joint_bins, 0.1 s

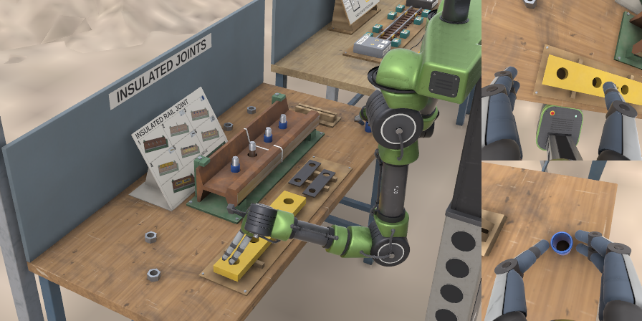R joints 58 23 54 52 -41 57, 469 -768 32, 23 -63 -74, -94 -34 0, 41, tips 0 -28 145, 12 28 147, -12 30 147. L joints 30 -10 118 58 -97 74, 468 284 155, 50 -10 -86, 14 -97 20, 126, tips 0 75 145, 12 -74 147, -12 -74 147. Torso joints 704. Base. Camera -326 1613 1415, 43 -73 -54, -86 -51 0

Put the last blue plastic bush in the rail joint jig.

128 128 128 128 128 128 84 128 128 128 128 128 128 128 128 128 128 128 128 128 128 128 255 128 128 128 128 128 128 128 128 128 128 128 128 128
